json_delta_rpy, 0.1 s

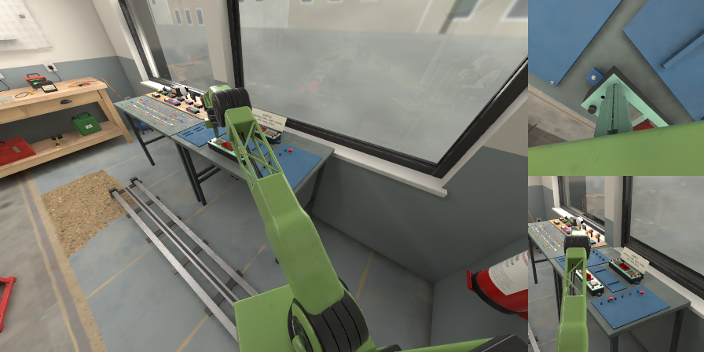R 1115 183 871, 0 0 -100, 10 -100 0, 0. Base. Head -16 42. Camera 19 171 1474, 71 -20 -67, -28 -96 0

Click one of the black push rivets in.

{"arm": {"position": {"x": -4.4, "y": 6.5, "z": 7.1}}}
